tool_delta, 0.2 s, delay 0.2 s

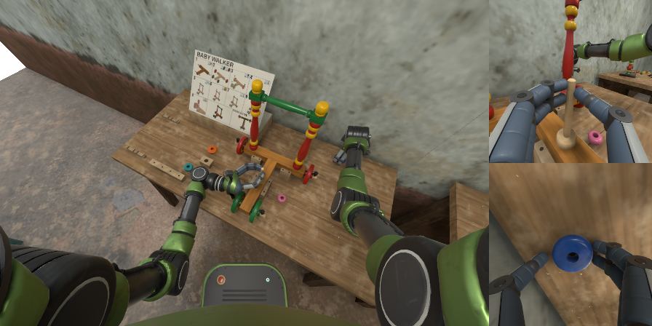R 482 824 559, -2 100 -1, -67 -2 -74, 61, tips 0 -40 145, 12 37 147, -12 38 147. L 60 673 388, 92 -13 36, 37 2 -93, 8, tips 0 13 145, 12 -12 146, -12 -12 146. Base. Head 0 57. Camera 841, 0 84 54, 100 0 0

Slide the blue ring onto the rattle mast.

R501502502499501500478t500506500i500493500m500493500 L498497481504496495511t500506500i500494500m500494500 B500500500
